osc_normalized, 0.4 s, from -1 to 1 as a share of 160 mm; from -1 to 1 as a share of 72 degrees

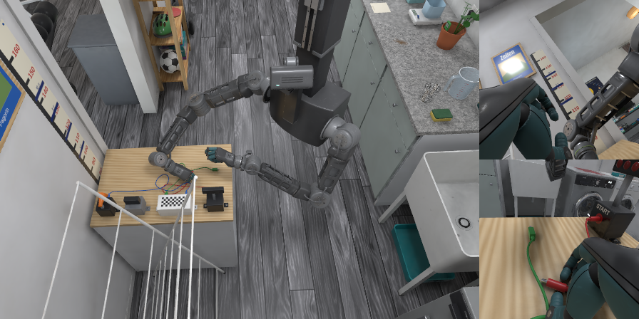R 502 -310 -3, -37 -6 -93, -15 99 -1, 11, tips 18 28 107, 17 66 108, 7 43 74, -10 40 66. L 442 -213 197, 47 -73 -49, -26 42 -87, 11, tips 18 -28 106, 17 -66 108, 6 -43 74, -10 -40 66. Base. Camera 975 535 1524, -39 -39 -83, -68 73 -2

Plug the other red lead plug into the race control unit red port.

[0.003, 0.000, 0.002, 0.000, 0.000, 0.000, 0.91, 0.000, 0.030, 0.000, -0.002, -0.033, -0.002, 0.000, 0.000, 0.000, 0.000, 0.000, 0.000, 0.000, 0.000, 0.000, 0.000, 0.000, 0.000, 0.76, 0.000, 0.000, 0.000, 0.000, 0.000, 0.000, 0.000, 0.000, 0.000, 0.000, 0.000, 0.000, 0.000, 0.000, 0.000]
